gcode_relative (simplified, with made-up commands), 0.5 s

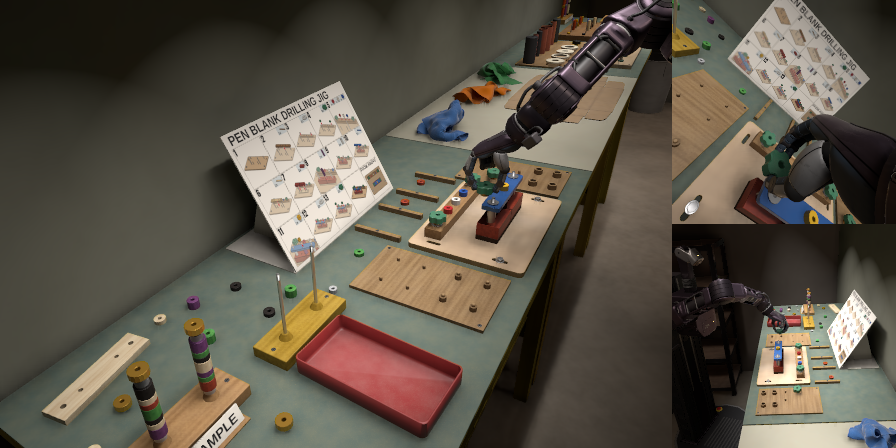R 477 80 135, 0 0 -100, 96 27 0, 27, tips 13 19 104, 20 58 105, 6 60 105, -9 35 47, -18 35 43. Base. Camera -35 866 588, 67 -54 -51, -65 -76 -5

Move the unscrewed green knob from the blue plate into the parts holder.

G91 G1 X-2.5 Y78.2 Z-57.1 A0.1 B-0.2 C17.7 S12.0
M100 (thumb) 0.9 4.9 -1.0
M100 (index) -0.1 -1.2 -0.2
M100 (middle) -0.9 -2.3 -1.4
M100 (ring) 0.2 0.8 -0.9
